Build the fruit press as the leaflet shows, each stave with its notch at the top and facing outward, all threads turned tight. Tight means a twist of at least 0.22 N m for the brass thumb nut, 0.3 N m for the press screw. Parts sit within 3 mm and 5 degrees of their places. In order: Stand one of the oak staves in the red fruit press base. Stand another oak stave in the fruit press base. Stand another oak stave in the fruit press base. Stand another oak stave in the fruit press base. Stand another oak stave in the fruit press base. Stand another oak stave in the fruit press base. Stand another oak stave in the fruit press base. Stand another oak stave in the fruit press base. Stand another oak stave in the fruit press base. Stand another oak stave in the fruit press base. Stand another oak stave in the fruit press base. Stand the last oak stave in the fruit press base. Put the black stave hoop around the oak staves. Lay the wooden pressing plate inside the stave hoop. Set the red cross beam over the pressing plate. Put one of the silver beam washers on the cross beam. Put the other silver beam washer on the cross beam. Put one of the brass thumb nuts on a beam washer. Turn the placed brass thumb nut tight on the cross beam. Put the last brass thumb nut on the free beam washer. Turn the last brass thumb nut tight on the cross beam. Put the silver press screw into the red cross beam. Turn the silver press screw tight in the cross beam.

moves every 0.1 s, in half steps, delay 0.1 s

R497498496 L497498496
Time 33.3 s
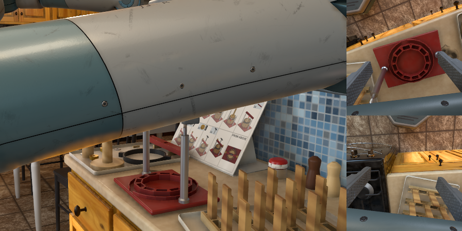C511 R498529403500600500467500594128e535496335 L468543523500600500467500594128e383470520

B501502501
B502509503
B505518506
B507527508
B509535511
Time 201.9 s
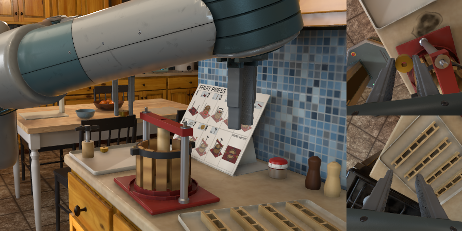C511 R531543445500600500558500581044e517491363 L464553553500600501597500523033e402489610

L594436374e633446412
L600450371e632458404
L601462369498502498500e628468397
L606476370e627480389
L608490370e622490384
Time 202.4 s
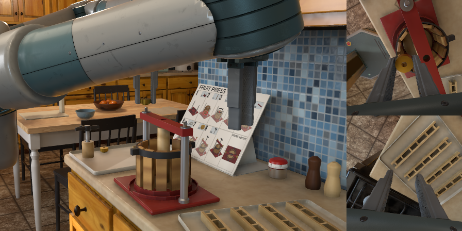C511 R531543445500600500558500581044e517491363 L482544531499600500597501523033e428480591

L608504372e617500378
L605516377e609510378
L592526395e589518393
L571530419
L544524450
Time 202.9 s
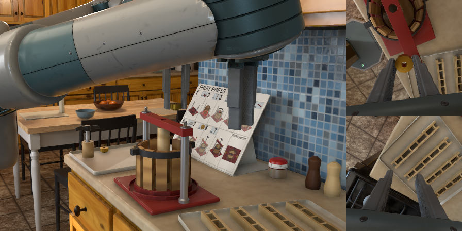C511 R532543445500600500558500581044e517491363 L503546507499600500597501523033e448481569

hold
hold
hold
hold
hold
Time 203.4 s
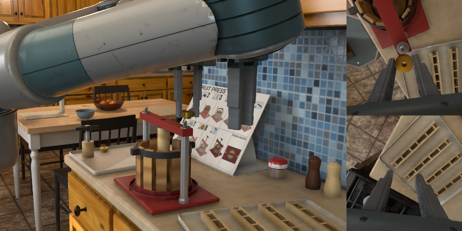C511 R531543445500600500558500581044e517491363 L507548502500600500597500523033e450483566

hold
hold
hold
L494498503
hold
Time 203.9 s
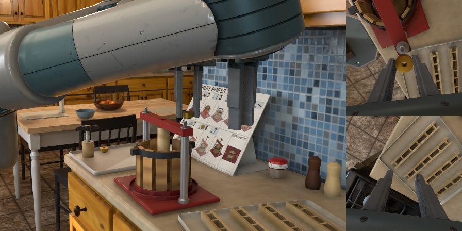C511 R531543445500600500558500581044e517491363 L507548502500600500597500523033e450483566

hold
hold
L491502520
L488508537
L488510539
L490512526
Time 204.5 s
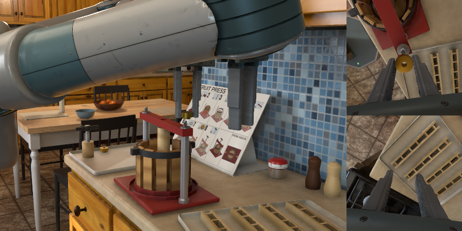C511 R531543445500600500558500581044e517491363 L506550506500600500597500523033e449484570

L494514511
L496516503
L496518501
L496518501502508500500
L496512501500546500500
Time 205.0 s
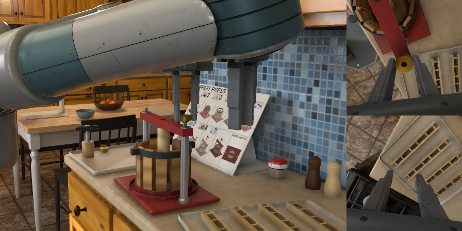C511 R531543445500600500558500581044e517491363 L506553507500600500597500522033e449486571

L496504501500592500500e506522501
L494502501500630500500
L494502501500648500500e507530503
L494502503500628500500
L494502503500596500500
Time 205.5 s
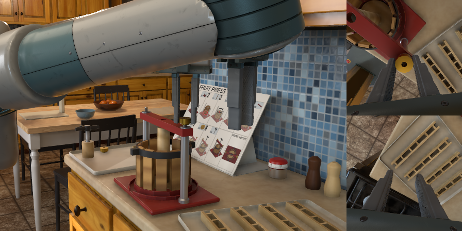C511 R531543445500600500558500581044e517491363 L506553507500600500590500457033e449490571

L494502503500558500500
hold
hold
hold
hold
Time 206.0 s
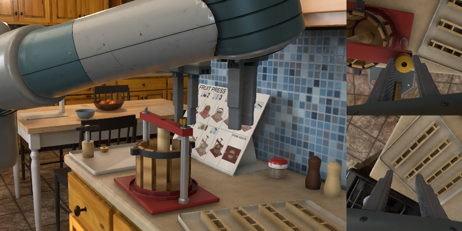C511 R531543445500600500558500581044e517491363 L505553507500600500571500430033e450491572

hold
L494502501500500500514
L494502501500500500511
L496500501
hold
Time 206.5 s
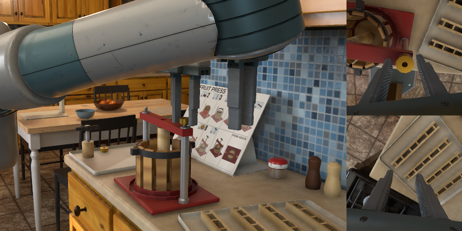C511 R531543445500600500558500581044e517491363 L505554507500600500571500430044e450492572

L498484500
L496450503500496500500
R492498512500490500500 L490420510500490500500e487454498
R479496542500464500500 L472404527500482500500e472442513
R465492577500436500500 L452412553500474500500e452446541
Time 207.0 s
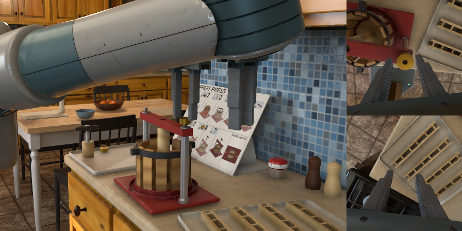C511 R531543446500600500556500583044e518490364 L505547508500600500573500432044e448486572

R453486605500408500500 L428436589500466500500e429462573
R446478623500392500500 L411464619500460500500e407482599
R443470630500384500500 L404490638500456500500e393500612
R441464630500382500500 L403512646500454500500e385514613
R439462628500380500500 L410526649500452502500e381526610
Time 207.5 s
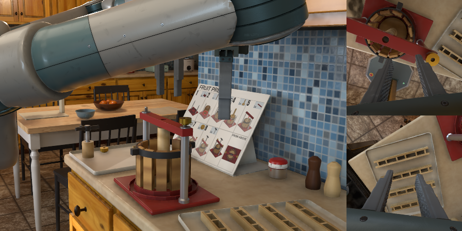C511 R522539469500600500488500599044e524485386 L489538530501600500589499454044e430482590

R438466626500380500500 L417538652500452502500e380538602
R439476628502380500500 L427546657500454502500e380544592
R439494628502380500500 L436552659500454502500e380546581
R443518628502380500500 L445554664500454500500e386546568
R449542616500384500500 L453556664500454500500
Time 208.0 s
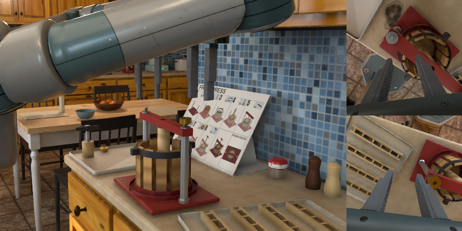C511 R512535492500600500425500566044e527483412 L477545557500600500598499481044e406489609

R459562592500392500500 L461558663500454500500
R470564564502412500500 L467560662502454502500
R483548533502442500500 L471562661502452502500e426544531
R492524514 L473564661502452502500e431544526
L473566661502452500500e441540520
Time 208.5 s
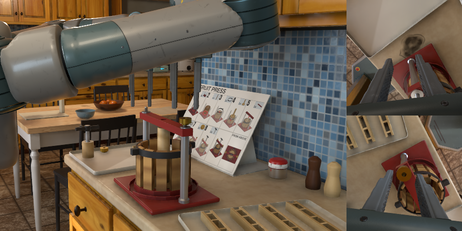C511 R505545507500600499400500509044e528491427 L470559593500600499599500516044e388499617

L471572659502454500500e450544517
L466576658502454500500e456542514
L457580651502454500500e455540512
L444584644502454500500
L425590629504454499500
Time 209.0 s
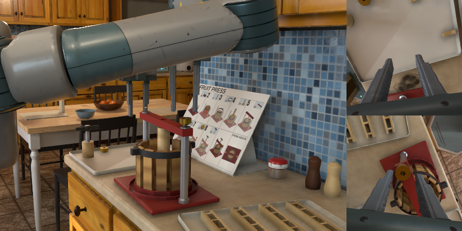C511 R505546508500600500400500508044e528491427 L463574624500600499589501546044e377507620

L405592608504454499500
L384594583504454499500
L368594557502454500500
L366590533502458500500
L379584515500466500500e400524495
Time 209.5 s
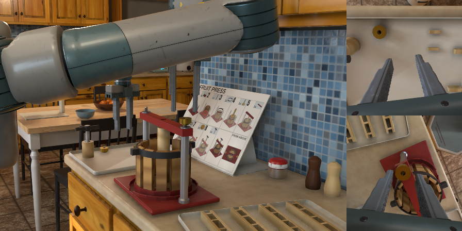C511 R505546508500600500400500508044e528491427 L444591640500600500573500569044e358515621

L407570502500478500500
L442544496500488500500
hold
L489506496
hold
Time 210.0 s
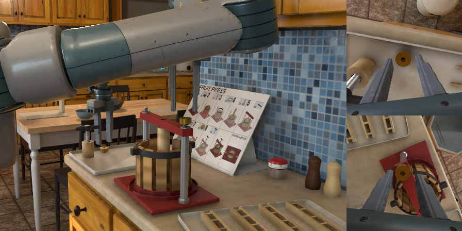C511 R505546508500600500400500508044e528492427 L429602641500600500563500577044e348517620

hold
hold
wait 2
R501500494 L501496496
R503500493 L503496493
hold
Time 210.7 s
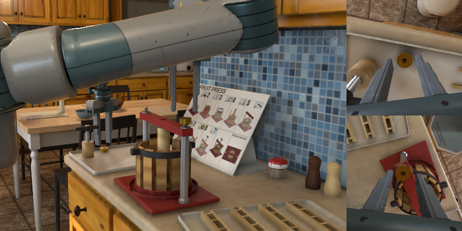C511 R505546508500600500400500508044e528492427 L429602641500600500563500577044e348517620

hold
hold
hold
R499522496 L500520498
R499542494 L501540496
R499548494e506526499 L501546496
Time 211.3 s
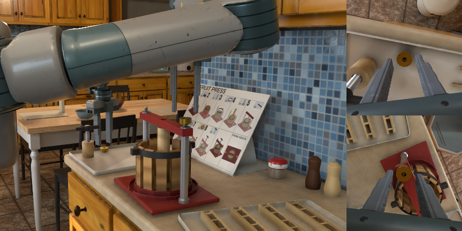C511 R505547507500600500400500508044e529493426 L429603641500600500563500577044e348518620

R501538496e504518499 L501538496
R501522496 L500522498
R499512496500500500460 L498510498500500500460
R497504496500500500460 L498502498500500500460
R497502496500500500490 L500500498500500500464
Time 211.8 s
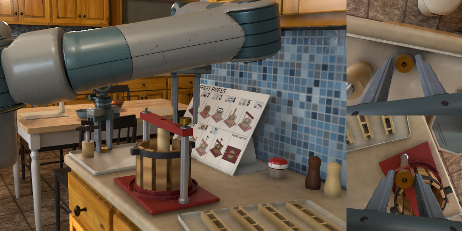C511 R506553507500600500400500508033e529495426 L430610640500600500563500577033e349520621

R497502496500500500490
R497502496500508500490 L502494498502498500500
R497502496500548500500e498486498 L508470499502486500500
R497502496500594500500e495472495 L520438499500470500500
R497502496500632500500 L546404496500444500500
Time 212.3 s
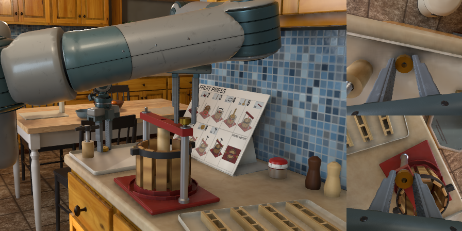C511 R506553507500600500406500535033e529493426 L431605641500600500556500583033e350519621

R499502496500650500500 L572382492500418500500
R499502496500656500500e494472499 L587368477500398500500e576458505
R499502496500658500500 L588362458500390500500e580448503
R499502496500660500500 L574360435500386500500
R499502496500660500500 L556364413500384500500
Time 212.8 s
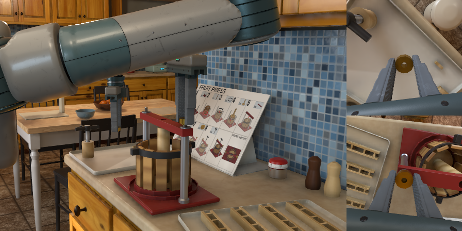C511 R506553507500600500472500596033e528487425 L445583636500600500499500600033e361511621

R499502496500660500500e492470499 L536372392500384500500
R499502496500658500500 L524380378498386500500
R499502496500656500500 L514390370498386500500
R499502496500654500500 L511398364498388500500e533446492
R499502496500654500500 L512406360498388500500e536420486
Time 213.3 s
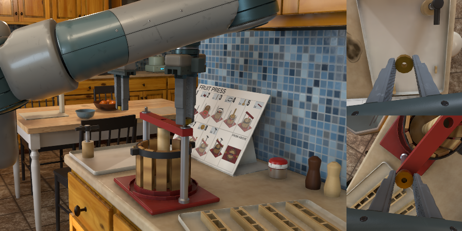C511 R506554507500600500577500564033e526481424 L451558611500600501424500565033e366501620

R499502496500654500500 L519412353498386500500e544386474
R499502496500656500500e485462505 L531420349498384500500e558364462
R499502494500658500500 L547430350498382500500e579370452
R499502494500660500500 L564442353498382500500e598388447
R499502494500662500500 L583464360498384500500e616410442
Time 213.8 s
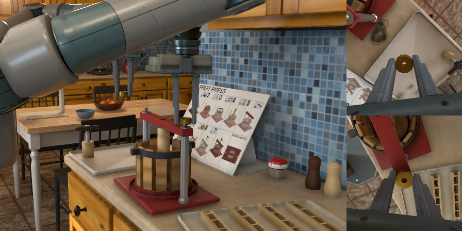C511 R506554507500600500597500475033e523474424 L458545586500600501400500501033e378478614

R497502494500664500500 L591486371498388500500e623420434
R497502496500666500500 L582516397498404498500e608448445
R497502496500658500500 L563536428500422498500e582472459
R497502496500618500500 L536536459500450498500
R497502496498570500500
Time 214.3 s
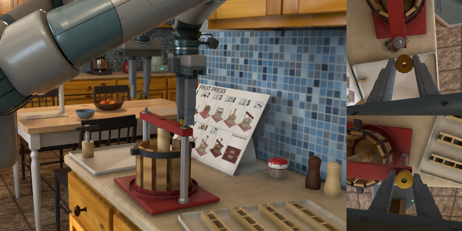C511 R506554507500600501522500402033e518465425 L473548567499600501419500442033e397468604

hold
hold
hold
hold
hold
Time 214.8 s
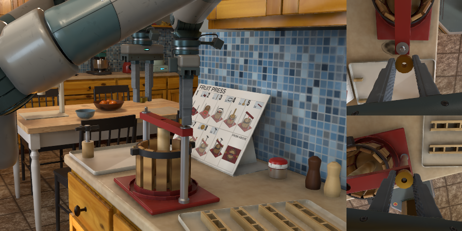C511 R506554507500600500513500401033e518464426 L473548567500600500420500440033e398468603

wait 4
R497502496500548500500 L511504482
R497502496500598500500 L521510470
R497502496500640500500e472458515 L521512468
R497502496500652500500 L515512479
R497502496500626500500 L505514491500500498500
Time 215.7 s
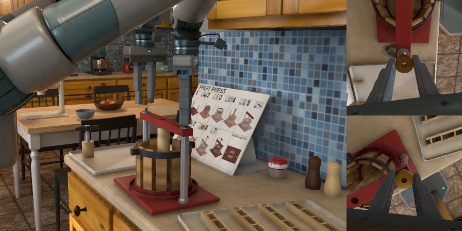C511 R506554507500600500464500407033e514458427 L476550563499600500420500440033e402468602

R497502496500582500515 L499516496
R497502496500500500511 L498520498
R497502496500426500500 L499518496500508500500
R499498496500374500500e531546493 L500514498500546500500
R499498496500352500500 L498506498502594500500
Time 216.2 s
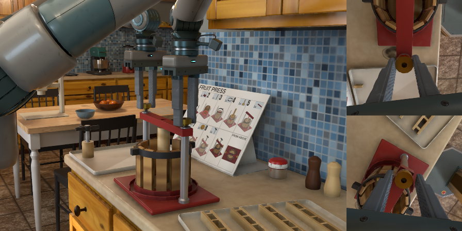C511 R505554507500600500455500411044e515459427 L477554563500600500417500444033e403470603

R500498498500344500500 L498504498500630500500e508534513
R500500500500342500500 L498504498500650500500
R498500500500342500500e528552497 L498504498500656500500
R500498498500342500500 L498504498502658500500
R500498498500342500500 L500504498502660500500e510536510
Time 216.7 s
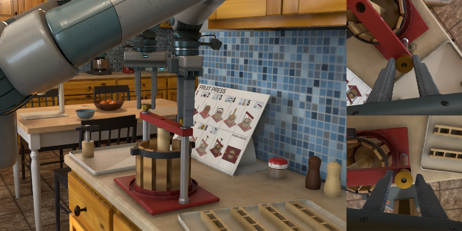C511 R506554507500600500546500411044e520468425 L477554563500600500403500524033e403477605

R498498498500340500500 L500504498502660500500
R498500498500340500500e520544499 L500504498500660500500
R500500498500340500500 L500504498500660500500
R500500498500342500500 L500504498500660500500e511532506
R500500498500342500500 L500504498502660500500
